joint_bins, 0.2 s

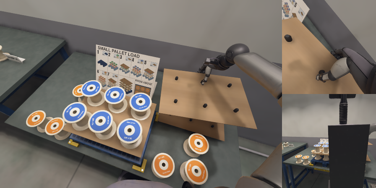R joints 102 56 69 76 -79 -59 23, 577 -270 269, -27 21 -94, 96 -2 -28, 63, tips 13 1 105, 17 80 105, 4 72 105, -11 74 102. Torso joints 837. Base. Camera 123 2 759, 57 4 -82, 7 -100 0

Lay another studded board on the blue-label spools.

145 123 125 151 123 119 160 152 128 128 128 128 128 128 128 128 128 128 128 128 128 128 128 128
